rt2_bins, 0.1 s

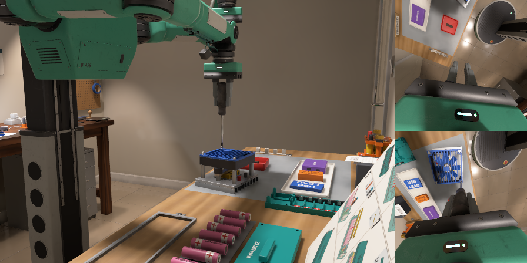R 485 127 238, -1 1 -100, -100 4 1, 29. L 415 341 441, 0 -1 -100, -96 -27 0, 18. Base. Camera 877 -852 309, -43 89 -15, 90 44 -1

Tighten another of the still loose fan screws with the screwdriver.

0 128 128 128 127 128 83 255 128 128 128 128 128 128 214 128 128 128
